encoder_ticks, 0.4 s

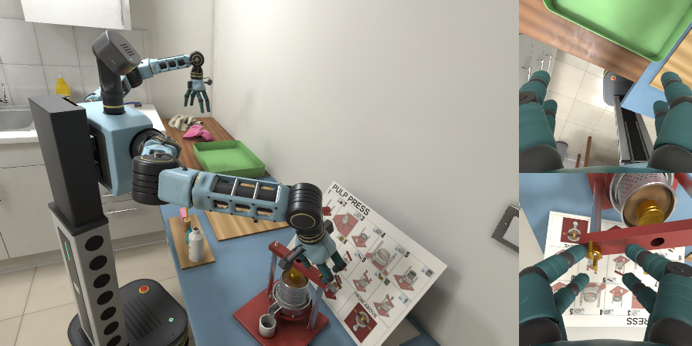R joints 69 132 -78 73 -56 72 42, 158 -752 1023, 44 -10 -89, 22 98 0, 39, tips 18 -27 130, 19 28 131, -19 28 131, -19 -27 131. L joints 120 32 -101 68 -68 104 -53, 536 199 1132, 0 0 -100, 0 -100 0, 112, tips 19 66 131, 19 -66 131, -19 -66 131, -19 66 131. Torso joints 658. Base. Camera -354 -947 1508, 70 56 -45, 66 -75 10
2833,3552,1162,2879,1413,2864,2527,39,18,-27,130,19,28,131,-19,28,131,-19,-27,131,3416,2407,901,2827,1275,3236,1448,112,19,66,131,19,-66,131,-19,-66,131,-19,66,131,658,0,0,2048

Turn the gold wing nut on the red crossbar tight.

2763,3489,1205,2804,1377,2935,2527,28,18,-22,130,19,21,131,-19,21,131,-19,-22,131,3415,2407,901,2827,1275,3235,1448,112,19,66,131,19,-66,131,-19,-66,131,-19,66,131,659,0,0,2048
